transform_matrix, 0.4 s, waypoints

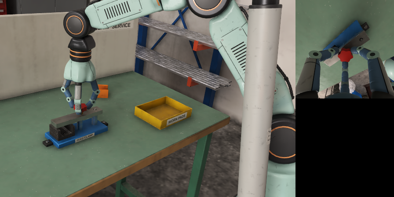R 451 280 95, -1 0 -100, -92 -40 1, 36, tips 0 -25 146, 23 13 147, -23 14 146. Base. Camera -306 719 536, 66 -63 -42, -65 -75 11
matrix: 0.396 -0.918 -0.008 0.451 -0.918 -0.396 0.003 0.280 -0.006 0.006 -1.000 0.095; gripper: 0.036; thumb: 0.000 -0.025 0.146; index: 0.023 0.013 0.147; middle: -0.023 0.014 0.146
base: 0.000 0.000 0.000

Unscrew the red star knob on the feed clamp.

matrix: 0.378 -0.926 -0.008 0.451 -0.926 -0.378 0.004 0.280 -0.007 0.006 -1.000 0.096; gripper: 0.055; thumb: 0.000 -0.036 0.146; index: 0.031 0.018 0.146; middle: -0.030 0.018 0.146
